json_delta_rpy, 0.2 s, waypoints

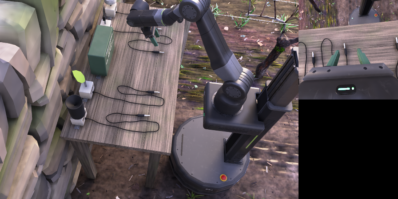R 471 -301 133, -44 1 -90, 3 100 0, 56. Base. Camera 444 813 1334, 2 -52 -86, -99 -11 5

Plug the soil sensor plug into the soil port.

{"arm": {"position": {"x": -16.4, "y": -34.5, "z": -18.6}, "rotation": {"roll": 0.3, "pitch": 2.2, "yaw": 4.2}}, "base": {"forward": 0.3, "left": -0.4, "turn_left": 0.0}}
